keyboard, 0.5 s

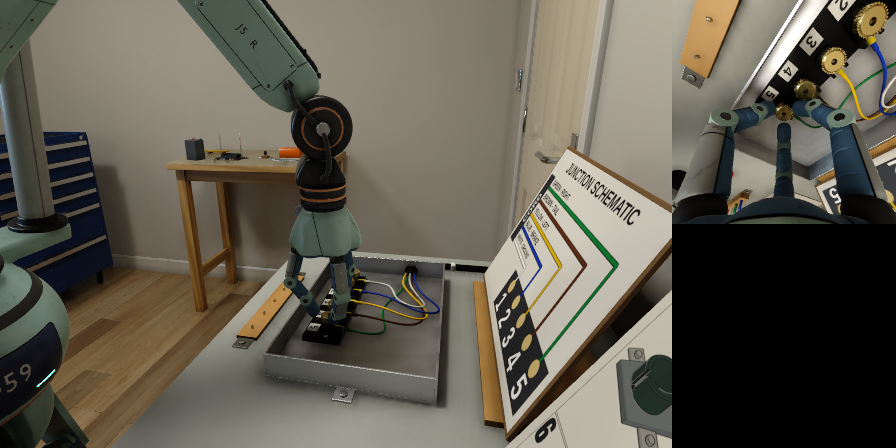R -19 299 535, 1 100 0, 99 -1 -12, 24, tips 0 -20 147, 17 10 147, -17 10 147. Base. Camera 343, -1 31 95, 100 3 0

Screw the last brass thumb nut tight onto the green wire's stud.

> f6 q37
